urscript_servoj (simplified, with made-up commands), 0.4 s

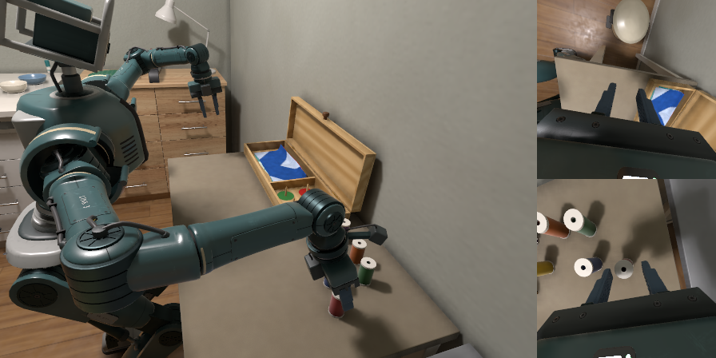R joints 112 75 -112 87 -90 71 -164, 510 -493 869, 33 -3 -94, -7 -100 1, 52. L joints 130 71 -108 121 104 -94 -41, 386 301 968, 17 0 -98, 98 0 17, 36. Torso joints 263. Base. Camera 230 -833 1354, 29 81 -51, 95 -30 5
right: servoj([1.9536, 1.3125, -1.9592, 1.5233, -1.5738, 1.2332, -2.8628])
right: rq_move(136)
left: servoj([2.2683, 1.2305, -1.8845, 2.1078, 1.8098, -1.6395, -0.7135])
left: rq_move(171)
set_torso([0.263])
set_base([0.000, 0.000, 0.0000])

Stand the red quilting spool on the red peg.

right: servoj([1.9082, 1.3013, -1.9749, 1.5331, -1.6160, 1.1758, -2.7568])
set_base([0.000, 0.000, -0.0001])
